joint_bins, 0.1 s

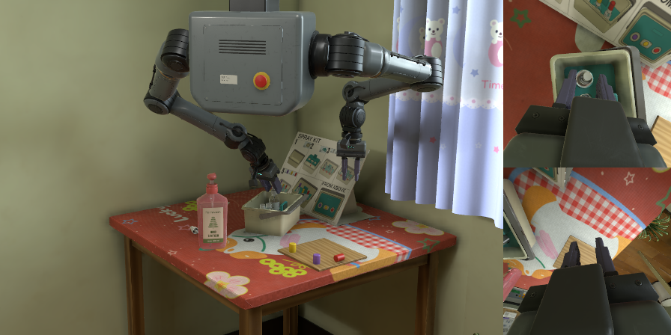R joints 77 37 -101 101 -74 -14 144, 439 -181 212, 0 0 -100, 15 -99 0, 29. L joints 52 40 -98 99 -14 -49 96, 495 116 126, 58 -15 -80, -26 -97 0, 36. Torso joints 570. Base. Camera -1818 -705 815, 90 35 -24, 37 -93 0

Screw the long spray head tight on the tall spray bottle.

128 128 128 128 128 128 128 80 130 122 140 121 93 135 147 102 128 128 128 128
